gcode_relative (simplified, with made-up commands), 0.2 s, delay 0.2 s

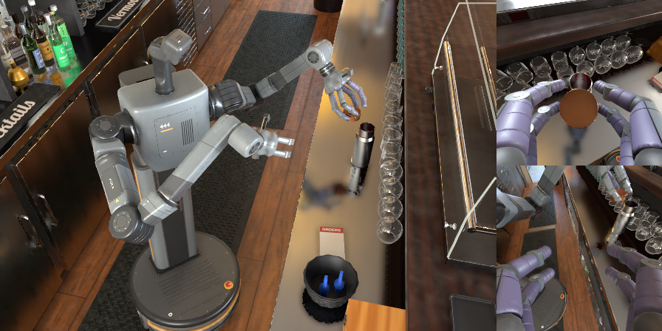R 380 305 285, -43 65 -63, 83 55 0, 96, tips 22 -57 176, 22 58 176, -22 58 176, -22 -57 176. L 347 717 243, 68 26 -69, 37 -93 0, 49, tips 22 34 176, 22 -34 176, -22 -40 177, -22 40 177. Camera 1392 -380 1324, -63 36 -68, 52 86 -2

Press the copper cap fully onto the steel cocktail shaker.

T1 G91 G1 X0.0 Y0.0 Z0.0 A0.0 B0.0 C0.0 S95.9
T2 G91 G1 X0.0 Y0.0 Z0.0 A0.0 B0.0 C0.0 S49.1
T2 M100 (middle) 0.0 3.0 -1.0
T2 M100 (ring) 0.0 -2.2 -1.1
